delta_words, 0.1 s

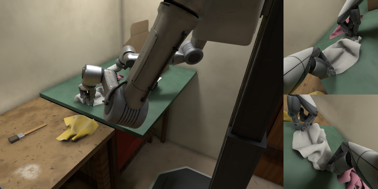R -173 533 1006, 0 100 0, -100 -1 7, 0, tips 17 42 135, 18 57 136, 7 47 73, -11 44 65. L -250 532 829, 0 100 1, 58 0 -81, 0, tips 17 -42 135, 18 -57 136, 7 -47 74, -11 -43 66. Base. Camera 1350, 1 50 87, 100 -3 0

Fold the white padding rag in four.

R right 1 down 3 tipaway 0 open 1t504532486i506469485m500500498r500501498 L down 1 tipaway 0t504468485i506530485m500500498r500499497 B500500500
